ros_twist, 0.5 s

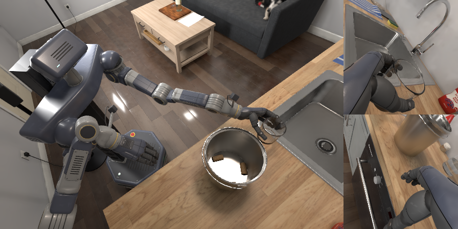R 363 -227 100, 0 0 -100, 100 0 0, 96, tips 15 -12 123, 21 106 124, 4 106 125, -13 107 122, -28 104 102. L 847 -74 103, 62 -74 -25, -77 -64 0, 69, tips 15 -7 125, 21 -90 126, 4 -91 125, -12 -91 121, -28 -91 108. Camera 609 -433 728, -21 52 -83, 97 19 -13

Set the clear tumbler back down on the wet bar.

right_twist: {linear: {x: 0.000, y: 0.000, z: 0.000}, angular: {x: 0.00, y: 0.00, z: 0.00}}
right_gripper: {position: 0.096}
right_thumb: {thumb_x: 0.000, thumb_y: 0.000, thumb_z: 0.000}
right_index: {index_x: 0.000, index_y: 0.000, index_z: 0.000}
right_middle: {middle_x: 0.000, middle_y: 0.000, middle_z: 0.000}
right_ring: {ring_x: 0.000, ring_y: 0.000, ring_z: 0.000}
right_little: {little_x: 0.000, little_y: 0.000, little_z: 0.000}
left_twist: {linear: {x: 0.010, y: -0.010, z: -0.076}, angular: {x: 0.00, y: 0.00, z: 0.00}}
left_gripper: {position: 0.054}
left_thumb: {thumb_x: 0.000, thumb_y: 0.000, thumb_z: 0.000}
left_index: {index_x: 0.000, index_y: 0.000, index_z: 0.000}
left_middle: {middle_x: 0.000, middle_y: 0.000, middle_z: 0.000}
left_ring: {ring_x: 0.000, ring_y: 0.000, ring_z: 0.000}
left_little: {little_x: 0.000, little_y: 0.000, little_z: 0.000}
